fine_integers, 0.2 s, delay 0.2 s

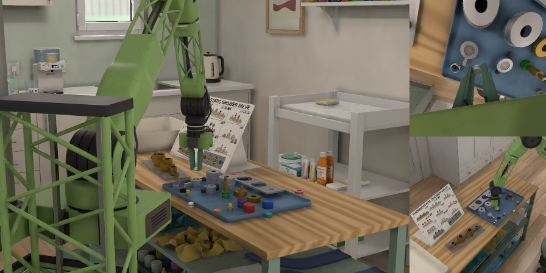R 784 29 73, 0 -1 -100, -2 -100 1, 16. Base. Camera -1179 -705 628, 92 33 -20, 34 -94 0
78396,2876,7323,31356,-298,-6,1619,0,0,0

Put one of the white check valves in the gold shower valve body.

86913,10961,8037,31432,1072,8,877,-1,-10,1
